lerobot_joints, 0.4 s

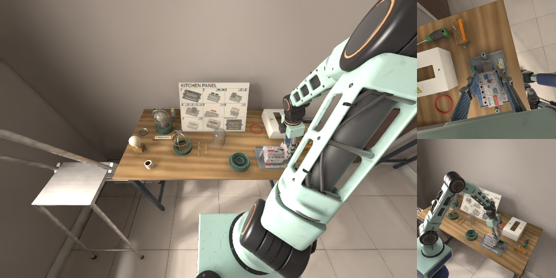R joints 33 27 10 115 -40 37 97, 426 -278 120, 0 -34 -94, -100 -1 0, 43. Torso joints 414. Base. Head 0 50. Camera -3 135 686, 64 0 -77, 0 -100 0
{"j1.pos": 33.3, "j2.pos": 26.8, "j3.pos": 10.0, "j4.pos": 115.0, "j5.pos": -39.6, "j6.pos": 36.6, "j7.pos": 96.6, "grip.pos": 31, "t1.pos": 414.4, "forward.pos": 0.0, "left.pos": 0.0, "turn_left.pos": 0.0, "pan.pos": 0.0, "tilt.pos": 50.3}

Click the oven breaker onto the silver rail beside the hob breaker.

{"j1.pos": 31.0, "j2.pos": 30.0, "j3.pos": 7.6, "j4.pos": 115.7, "j5.pos": -42.4, "j6.pos": 33.0, "j7.pos": 100.5, "grip.pos": 25, "t1.pos": 414.5, "forward.pos": 0.1, "left.pos": 0.1, "turn_left.pos": 0.0, "pan.pos": 0.0, "tilt.pos": 50.3}
